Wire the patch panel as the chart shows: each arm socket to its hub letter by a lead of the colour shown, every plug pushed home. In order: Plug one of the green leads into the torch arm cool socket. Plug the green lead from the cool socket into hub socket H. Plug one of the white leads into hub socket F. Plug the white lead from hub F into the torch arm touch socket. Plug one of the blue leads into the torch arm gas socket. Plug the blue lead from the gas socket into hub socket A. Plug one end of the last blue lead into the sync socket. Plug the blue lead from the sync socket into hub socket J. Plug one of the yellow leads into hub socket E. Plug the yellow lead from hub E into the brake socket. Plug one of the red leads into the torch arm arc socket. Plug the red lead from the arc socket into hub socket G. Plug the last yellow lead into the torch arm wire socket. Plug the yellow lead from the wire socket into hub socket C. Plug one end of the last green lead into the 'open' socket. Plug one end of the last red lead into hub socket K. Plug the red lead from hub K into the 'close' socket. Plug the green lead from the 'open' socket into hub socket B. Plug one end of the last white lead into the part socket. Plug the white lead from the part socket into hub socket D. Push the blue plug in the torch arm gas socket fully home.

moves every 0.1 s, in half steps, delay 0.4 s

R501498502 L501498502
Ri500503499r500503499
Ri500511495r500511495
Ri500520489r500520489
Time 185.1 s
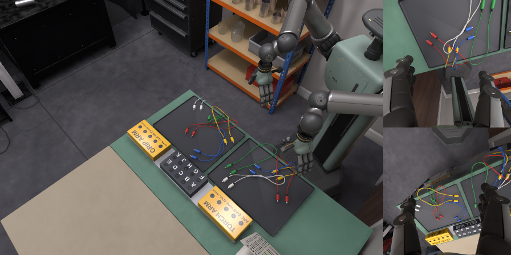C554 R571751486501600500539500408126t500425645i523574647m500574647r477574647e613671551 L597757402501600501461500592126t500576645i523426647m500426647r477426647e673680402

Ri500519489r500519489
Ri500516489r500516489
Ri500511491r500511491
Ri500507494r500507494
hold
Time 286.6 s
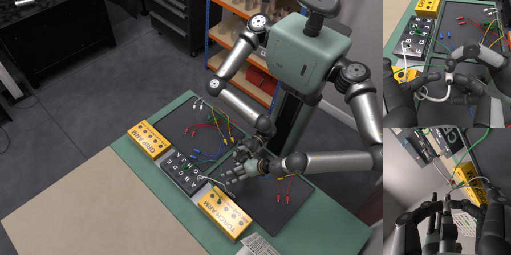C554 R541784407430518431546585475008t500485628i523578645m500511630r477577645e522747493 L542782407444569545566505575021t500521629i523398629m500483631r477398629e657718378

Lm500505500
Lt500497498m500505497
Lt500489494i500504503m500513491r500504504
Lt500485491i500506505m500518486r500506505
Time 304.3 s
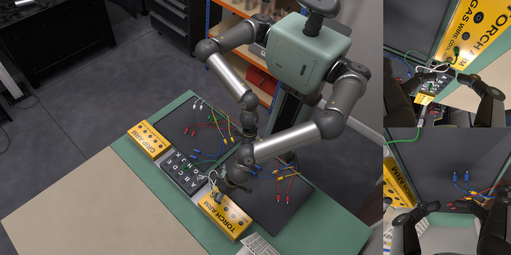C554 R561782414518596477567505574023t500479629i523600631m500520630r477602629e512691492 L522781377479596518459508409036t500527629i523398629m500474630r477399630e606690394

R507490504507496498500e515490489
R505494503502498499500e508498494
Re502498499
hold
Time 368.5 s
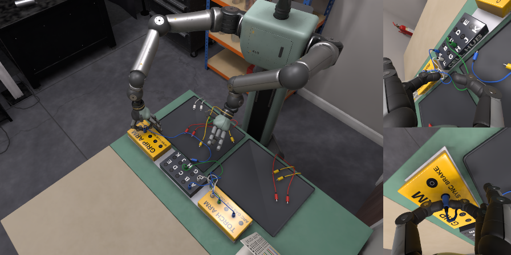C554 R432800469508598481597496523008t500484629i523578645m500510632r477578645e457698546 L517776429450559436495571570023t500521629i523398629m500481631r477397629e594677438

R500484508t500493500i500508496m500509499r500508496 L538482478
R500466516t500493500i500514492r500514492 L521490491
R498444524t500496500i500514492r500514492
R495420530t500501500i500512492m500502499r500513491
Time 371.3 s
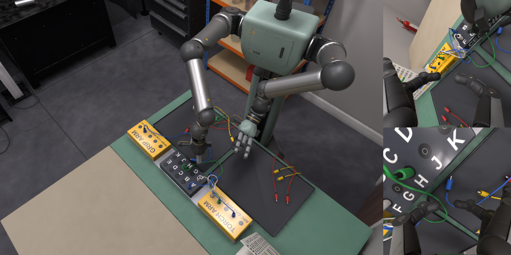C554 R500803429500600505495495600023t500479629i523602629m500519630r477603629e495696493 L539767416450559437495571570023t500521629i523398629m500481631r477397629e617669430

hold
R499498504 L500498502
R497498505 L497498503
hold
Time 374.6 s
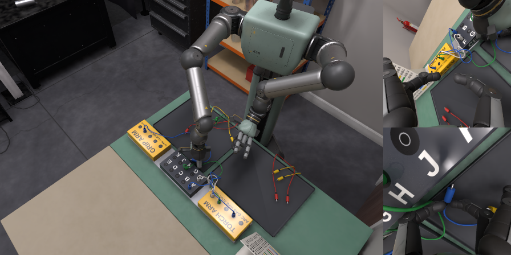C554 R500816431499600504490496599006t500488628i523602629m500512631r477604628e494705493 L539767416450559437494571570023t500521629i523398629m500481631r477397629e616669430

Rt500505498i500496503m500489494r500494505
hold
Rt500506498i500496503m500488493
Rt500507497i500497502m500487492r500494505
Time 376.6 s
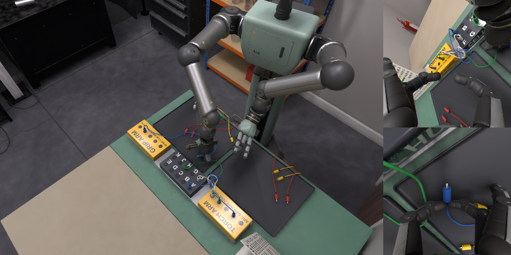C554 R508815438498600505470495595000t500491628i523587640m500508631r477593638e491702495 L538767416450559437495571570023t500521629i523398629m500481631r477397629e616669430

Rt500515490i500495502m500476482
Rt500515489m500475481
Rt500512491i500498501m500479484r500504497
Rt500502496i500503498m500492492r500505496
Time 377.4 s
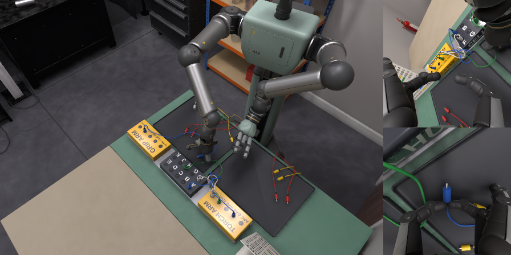C554 R508816439498600505470494595000t500491628i523586640m500508631r477591638e491702494 L538767416450559437495571570023t500521629i523398629m500481631r477397629e616669430

Ri500506495m500502500r500503497
hold
hold
hold
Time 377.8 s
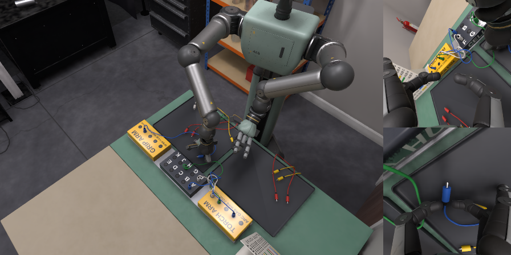C554 R508816438498600505470495595021t500480630i523598633m500519631r477600631e491702495 L538767416450559437495571570023t500521629i523398629m500481631r477397629e616669430

hold
hold
R501492502
R501480502
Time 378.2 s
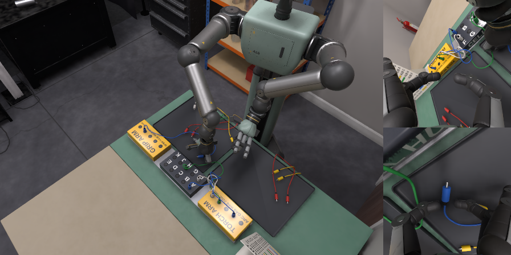C554 R508816438498600505470495595023t500479628i523603629m500519630r477603629e491702495 L538767416450559437495571570023t500521629i523398629m500481631r477397629e616669430

R493466502
R481452504
R472454504
R470464503
R479480503
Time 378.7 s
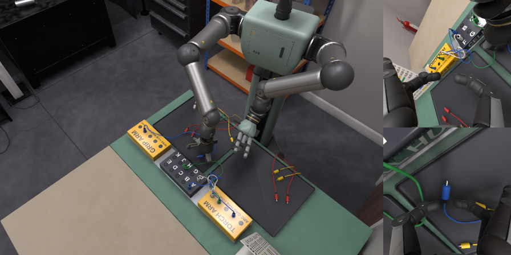C554 R508812438498600505470495595023t500479628i523603629m500519630r477603629e490699496 L538767416450559437494571570023t500521629i523398629m500481631r477397629e616669430

R491492502
hold
hold
hold
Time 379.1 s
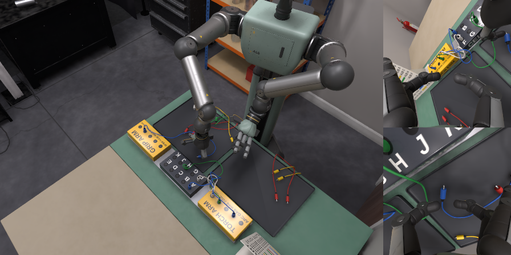C554 R502805439498600505470495595023t500479628i523603629m500519630r477603629e488695498 L538767416450559437495571570023t500521629i523398629m500481631r477397629e616669430

R501498502
hold
hold
R502498500
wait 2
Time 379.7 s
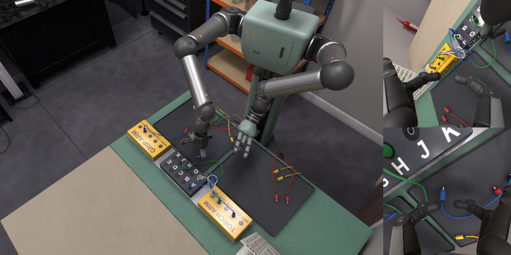C554 R502804439498600505470495595023t500479628i523603629m500519630r477603629e487694498 L538767416450559437495571570023t500521629i523398629m500481631r477397629e616669430

R501494504 L499500504503498503500
R494472509 L492504506518486512500
R480448514 L483510510533472524500
R456448529 L473516516547460534500
R436462542 L469520519557450538500
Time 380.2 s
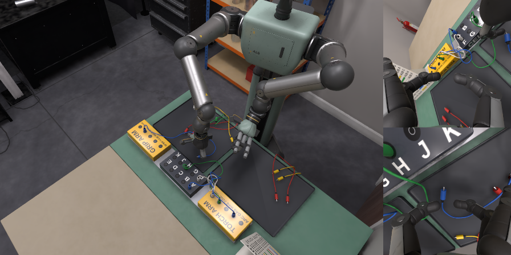C554 R502804439498600505470495595023t500479628i523603629m500519630r477603629e487694498 L538767416450559437494570571023t500521629i523398629m500481631r477397629e617669430

R420478551 L467522519559444539500e499538485
R416486552 L467522519559442537500
R424490550e458508547 L468520521560440535500
R436490542 L469520519558436532500
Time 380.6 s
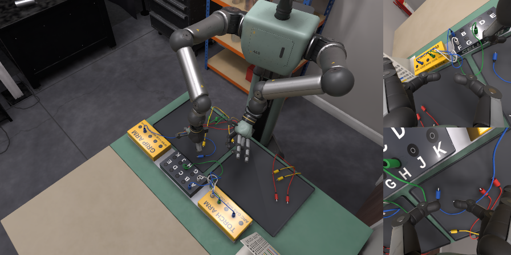C554 R493794444498600505470495595023t500479628i523603629m500519630r477603629e481687506 L533771418452568444457538582023t500521629i523398629m500481631r477397629e617676426

R456494531 L469522517557434528500
R471496520 L469522517556434526500
R487496509 L469522517554430523500
L471522520553428521500
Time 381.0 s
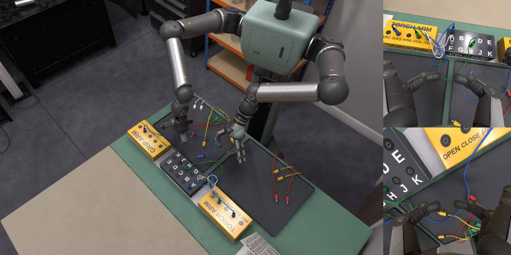C554 R476792454499600505470495595023t500479628i523603629m500519630r477603629e471687518 L525777423457579456419488558023t500521629i523398629m500481631r477397629e615685424

R502498500 L469520519551428518500
R501498502 L469520517550426514500e469538509
L469522519551424510500
L469520519548424507500
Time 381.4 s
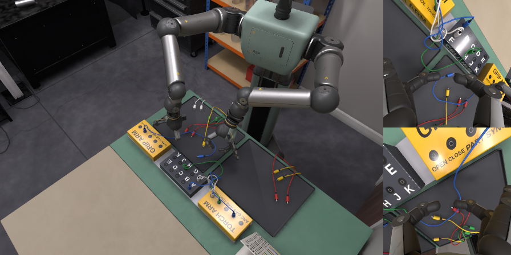C554 R472792457498600505469495595023t500479628i523603629m500519630r477603629e469686521 L519782426462587468408461506023t500521629i523398629m500481631r477397629e612693424

L469520519546420505500
L469520519545420502500
L467522517544418498500
L470524515540422495500
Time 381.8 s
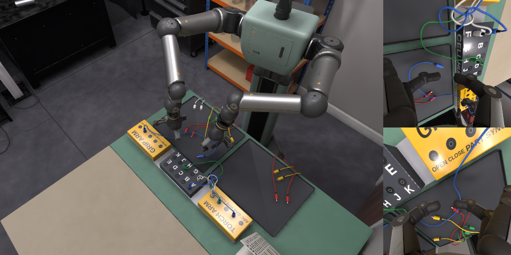C554 R472792457498600505470495595023t500479628i523603629m500519630r477603629e469686521 L511787431469594484432466435023t500521629i523398629m500481631r477397629e603704426

L476534515532434495500
L483546512522450495500
L490546508514468495500
L497536503507482498500
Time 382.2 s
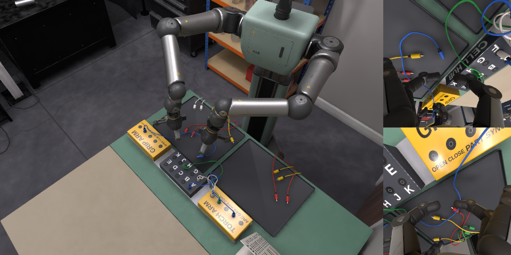C554 R472792457498600505470495595023t500479628i523603629m500519630r477603629e469686521 L503792435476597498484494401023t500521629i523398629m500481631r477397629e593713432

R504498501 L501518502
L504504501
hold
hold
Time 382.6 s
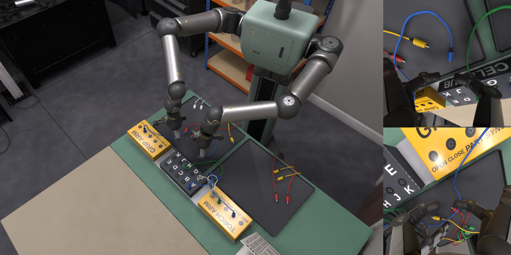C554 R472792457498600505470495595023t500479628i523603629m500519630r477603629e469686521 L500802437479598504512507401023t500521629i523398629m500481631r477397629e588719437

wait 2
L504498501502500500500
L506496501
hold
L504498501
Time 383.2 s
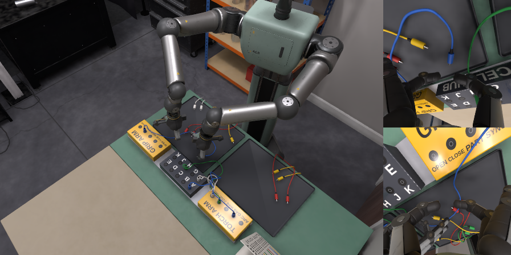C554 R472792457498600505470495595023t500479628i523603629m500519630r477603629e469686521 L500803437479598504512507401023t500521629i523398629m500481631r477397629e588720438

hold
hold
L504526501500502500500
L504552499500504500500
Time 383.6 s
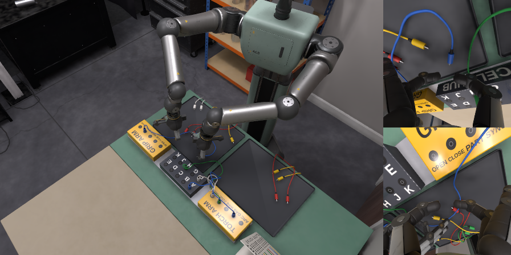C554 R472792457498600505470495595023t500479628i523603629m500519630r477603629e469686521 L500803437479598505513508401023t500521629i523398629m500481631r477397629e588720437

L504548499
L504534501
L504528501
L503524503
L504512501
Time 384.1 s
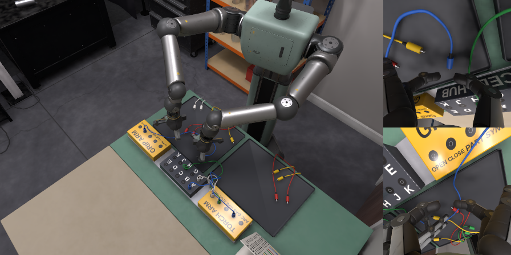C554 R472792457498600505470495595023t500479628i523603629m500519630r477603629e469686521 L501810437479598505511508401023t500521629i523398629m500481631r477397629e587724439

hold
L503508503500500500500
Lt500501502
hold
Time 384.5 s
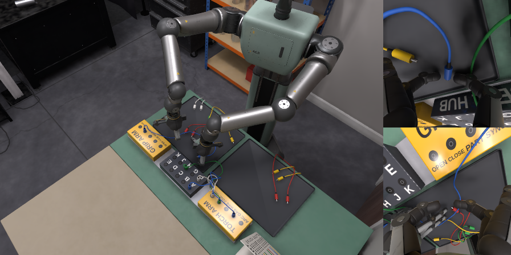C554 R472792457498600505470495595023t500479628i523603629m500519630r477603629e469686520 L501815436479598505511507401022t500520628i523398629m500481631r477397629e587726440

Lt500502503
Lt500500502m500502500
Lt500497502m500505500
hold
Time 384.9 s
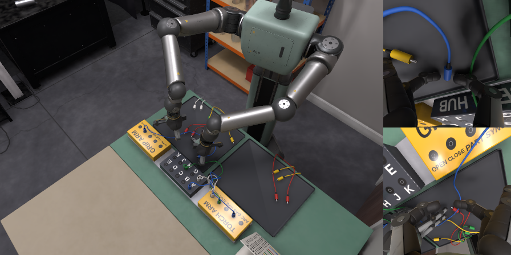C554 R472792457498600505470495595023t500479628i523603629m500519630r477603629e469686520 L500815436479598504511506401022t500520627i523398629m500481631r477397629e587726440

Lt500497501m500505500
Lt500497501m500505500
Lm500505500
Lt500497501m500505500
Lt500498500m500505497r500501501
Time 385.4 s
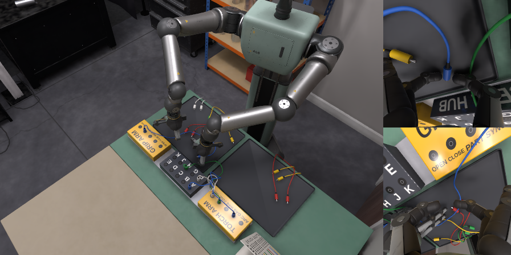C554 R472792457498600505470495595023t500479628i523603629m500519630r477603629e469686520 L501815436479598504511506401016t500518628i523398629m500485631r477397629e587726440

Lt500491496i500503502m500516490r500505504
Lt500484491i500506505m500525481r500506505
Lt500483490i500506505m500526479r500506505
Lt500483491i500506505m500526480r500506505
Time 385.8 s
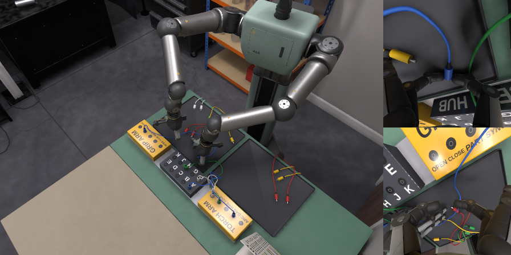C554 R472792457498600505470495595023t500479628i523603629m500519630r477603629e469686520 L500815436479598504511506401010t500517628i523398629m500489631r477397629e587726440

L505506505i500506505r500506505
Li500506505r500507505
Li500506505r500507504
Li500508506r500505503
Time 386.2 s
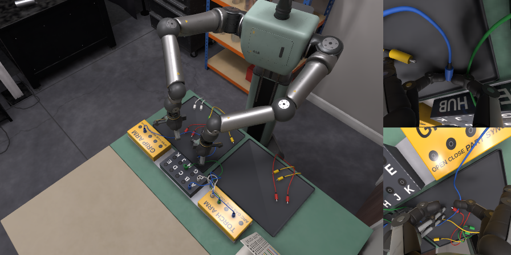C554 R472792457498600505470495595023t500479628i523603629m500519630r477603629e469686520 L500815436479598504511507401007t500515626i523401632m500491629r477404634e587726440

L505506503i500509506m500526480r500506503
Lt500483490r500507504
Li500506505
Rt500499500m500501500
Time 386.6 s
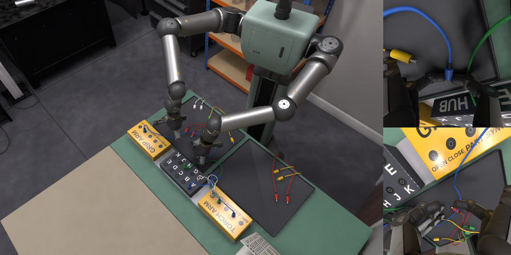C554 R472792457498600505470495595023t500479628i523603629m500519630r477603629e469686520 L500815436479598505511507401006t500515627i523402634m500491629r477413640e587726440

Rt500496500m500505500 L504498501
Rt500494500m500506500 L504490501
Rt500495501m500505500 L504478501t500483490i500507505m500527479
L504466501t500484491i500506504m500526481r500502501
L504452501t500487494i500506504m500521486r500503501
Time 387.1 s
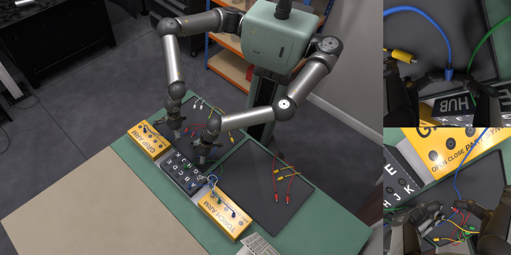C554 R472792457498600505470495595024t500478628i523603629m500520630r477603629e469686520 L500815437479598506511508401006t500515627i523403634m500491629r477416643e587726440

Rt500499500 L506442501500498500500t500491496i500506504m500517490r500504502
L505432505503488505500t500492497m500514492r500503501
L508432510508476508500i500501500
L515448514515456514500t500491495i500498498e551504467
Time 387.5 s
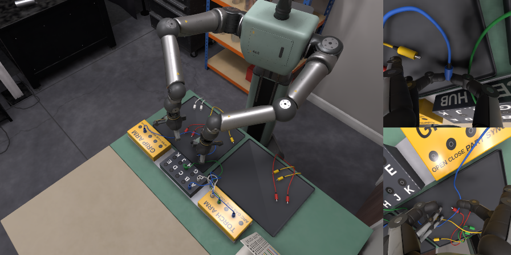C554 R472792457498600505470495595034t500473629i523603629m500525631r477603629e469686521 L500810437479598505511507401006t500514627i523411640m500491630r477420644e588723438

L520472519522438520500t500490494i500497498m500516490e568532465
L523492524530428522500t500488493i500502501m500519487e577556471
L523502524536426523500t500486492i500504502m500521485r500499499e579566480
L521506524540428524500t500485491i500503502m500523483
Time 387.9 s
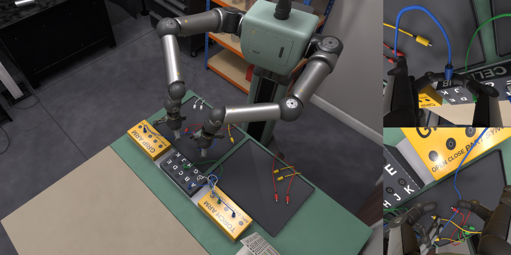C554 R472792457498600505470495595035t500473629i523603629m500526631r477603629e469686521 L501796438473596505524512404007t500515629i523415643m500490631r477423646e595720432

L521506524541430524500t500483489i500503501m500526480
L523506524546432523500t500482488m500528478
L523504524550436522500i500501500
L523504522552438523500i500503501
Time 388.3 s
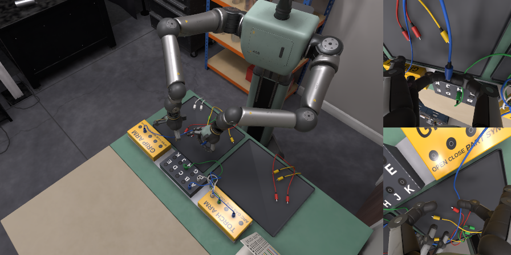C554 R472792457498600505470495595035t500473629i523603629m500526631r477603629e469686521 L505795442455589507565538435007t500515628i523416643m500490631r477423645e613734427

R504494501500498500500 L523506524556440524500i500504502
R512474503498490500500 L523506524558444522500
R526454504492478498500 L521506524561448521500
R548462505486456497500 L520504521557454520500
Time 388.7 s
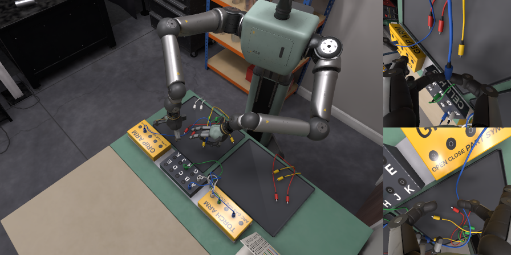C554 R472792457498600505470495595035t500473629i523603629m500526631r477603629e469686521 L509796447437577509576564492006t500514628i523419644m500491631r477423645e630750430

R567482506480436497500 L518504519549464518500
R575496506478426499500 L513504513538474513500e538528530
R575504504477428501500 L508502508524484510500t500484489m500526480
R576508502474428504500e491498519 L503500505511492505500t500487492i500502501m500522485r500503501
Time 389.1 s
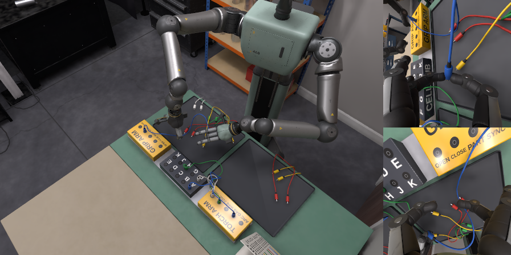C554 R476786457499600500458499591035t500473629i523603629m500526631r477603629e468682525 L513797452422562510557564551006t500514628i523422645m500491631r477422645e646764440

R575510504473428508500 Lt500490494i500503501m500517489r500505502
R575510506472430512500e489522512 Lt500492495m500514491r500502501
R575510506474432514500e485532511 Li500501500r500499500
R567508506476440515500e491524504 Li500498499m500515491
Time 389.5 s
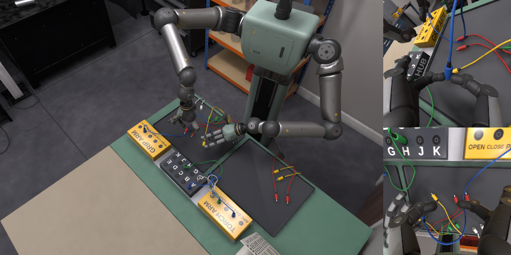C554 R492785457503599484417512554035t500473629i523603629m500526631r477603629e465681532 L516797454415552510541553574006t500514628i523423646m500491631r477423645e652769445

R557506503478448513500e496514499
R541504502483462510500e498508500
R528504503490476508500
R516502502495488503500
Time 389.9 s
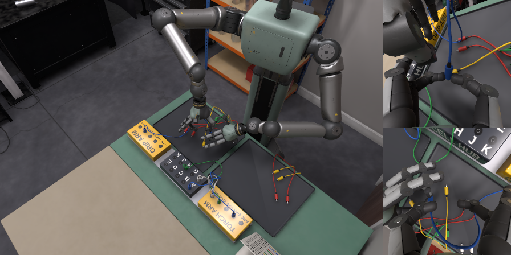C554 R508788457507594467400508502035t500473629i523603629m500526631r477603629e463685533 L515797454415552509541553574007t500515629i523425646m500490631r477424646e652769445

Lr500499500
hold
R500498502
hold
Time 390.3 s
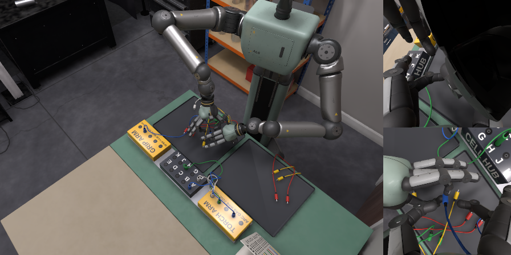C554 R516789457509591459403500476035t500473629i523603629m500526631r477603629e463686533 L515797454415552509541553574007t500515629i523424646m500490631r477424646e652769445

hold
L501500502
hold
R501498502
